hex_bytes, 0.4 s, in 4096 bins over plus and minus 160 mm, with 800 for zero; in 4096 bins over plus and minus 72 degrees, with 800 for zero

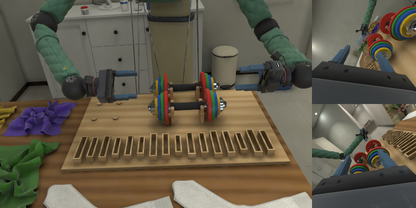R -109 438 822, 100 0 -2, -1 53 -85, 79. L 259 438 814, -100 0 2, 1 94 35, 80. Camera 613, -4 54 84, 100 7 0

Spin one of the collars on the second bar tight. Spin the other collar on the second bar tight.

8117FC7FD8008008004707FF7F67F780080080045E
